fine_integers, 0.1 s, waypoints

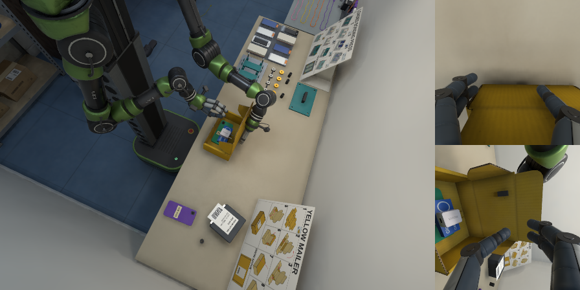R 427 -63 1069, 96 -2 -29, 29 -1 96, 27, tips 0 -4 144, 12 41 147, -12 41 146. L 573 -10 913, 0 0 -100, -14 -99 0, 100, tips 0 59 146, 12 -58 147, -12 -58 147. Base. Camera 538 -509 1887, -8 36 -93, 92 39 8
42706,-6318,106881,14349,14018,10450,2703,0,-356,14356,1151,4055,14653,-1152,4059,14637,57304,-952,91265,-31297,2163,-22,9969,0,5901,14574,1152,-5802,14667,-1151,-5753,14679,0,0,0

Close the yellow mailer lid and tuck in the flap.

42582,-6294,106812,14275,13988,10505,2260,0,-527,14536,1151,3356,14654,-1152,3359,14638,56419,-3864,90891,-31344,2017,-69,10005,0,5928,14570,1151,-5838,14661,-1151,-5789,14674,-1,-36,-1
